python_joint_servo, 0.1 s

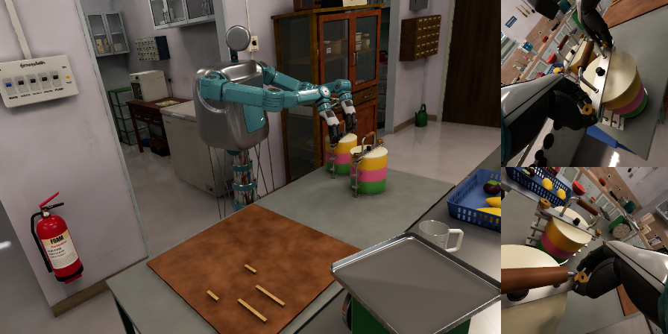R joints 81 -4 -90 62 45 -101 115, 547 -15 200, 0 0 -100, 64 -77 0, 23, tips 15 27 124, 25 66 126, 5 65 126. L joints 55 33 -43 81 66 -70 -21, 566 183 199, 0 1 -100, -64 77 1, 23, tips 16 -27 125, 24 -65 126, 6 -66 126. Torso joints 396. Base. Camera 985 -1461 714, -50 78 -38, 86 49 -11
right.servo_j([1.407, -0.077, -1.574, 1.082, 0.786, -1.771, 2.012])
right.gripper.move(0.023)
right.move_thumb(0.015, 0.027, 0.124)
right.move_index(0.025, 0.066, 0.126)
right.move_middle(0.005, 0.065, 0.126)
left.servo_j([0.954, 0.574, -0.757, 1.413, 1.158, -1.215, -0.371])
left.gripper.move(0.023)
left.move_thumb(0.016, -0.027, 0.125)
left.move_index(0.024, -0.065, 0.126)
left.move_middle(0.006, -0.066, 0.126)
torso.move(0.396)
base.move(0.000, 0.000, 0.000)

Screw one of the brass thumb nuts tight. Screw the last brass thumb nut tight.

right.servo_j([1.439, 0.113, -1.637, 1.384, 0.755, -1.548, 1.739])
right.gripper.move(0.028)
right.move_thumb(0.015, 0.025, 0.124)
right.move_index(0.025, 0.068, 0.126)
right.move_middle(0.006, 0.068, 0.126)
left.servo_j([0.887, 0.578, -0.769, 1.609, 0.769, -1.250, 0.284])
left.gripper.move(0.029)
left.move_thumb(0.016, -0.024, 0.125)
left.move_index(0.024, -0.068, 0.126)
left.move_middle(0.006, -0.068, 0.125)
